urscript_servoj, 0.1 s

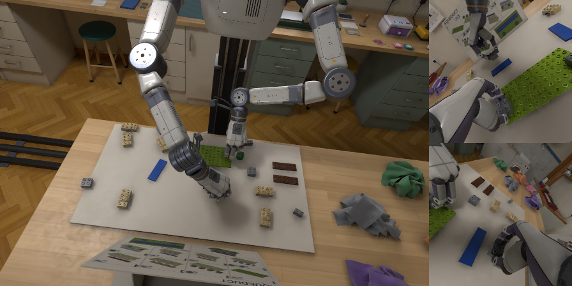R joints 59 11 -80 44 102 -52 -69, 614 -10 61, 0 0 -100, 8 100 0, 26, tips 15 25 124, 23 65 125, 6 65 125, -10 42 57, -22 41 51. L joints 57 22 -113 107 11 -79 111, 412 28 36, 0 -1 -100, -100 -2 0, 27, tips 15 -23 125, 23 -65 126, 6 -66 125, -10 -43 56, -22 -42 51. Torso joints 856. Base. Camera 1040 -44 851, -63 1 -78, -9 99 9
servoj([1.0332, 0.1934, -1.3895, 0.7746, 1.7728, -0.9084, -1.1997]) # right
rq_move(187) # right
set_thumb([0.015, 0.025, 0.124]) # right
set_index([0.023, 0.065, 0.125]) # right
set_middle([0.006, 0.065, 0.125]) # right
set_ring([-0.010, 0.042, 0.057]) # right
set_little([-0.022, 0.041, 0.051]) # right
servoj([1.0023, 0.3865, -1.9739, 1.8611, 0.1833, -1.3793, 1.9349]) # left
rq_move(183) # left
set_thumb([0.015, -0.023, 0.125]) # left
set_index([0.023, -0.065, 0.126]) # left
set_middle([0.006, -0.066, 0.125]) # left
set_ring([-0.010, -0.043, 0.056]) # left
set_little([-0.022, -0.042, 0.051]) # left
set_torso([0.856])
set_base([0.000, 0.000, 0.0000])

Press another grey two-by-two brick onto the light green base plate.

servoj([1.0053, 0.3267, -1.4217, 1.0119, 1.7263, -0.8639, -1.0929]) # right
rq_move(226) # right
set_thumb([0.018, 0.054, 0.114]) # right
set_index([0.021, 0.050, 0.120]) # right
set_middle([0.005, 0.051, 0.119]) # right
set_ring([-0.010, 0.043, 0.056]) # right
set_little([-0.021, 0.042, 0.051]) # right
servoj([1.0043, 0.3880, -1.9724, 1.8657, 0.1858, -1.3831, 1.9329]) # left
rq_move(167) # left
set_thumb([0.015, -0.020, 0.125]) # left
set_index([0.023, -0.069, 0.126]) # left
set_middle([0.006, -0.070, 0.125]) # left
set_little([-0.021, -0.041, 0.052]) # left
set_base([0.000, 0.000, 0.0001])
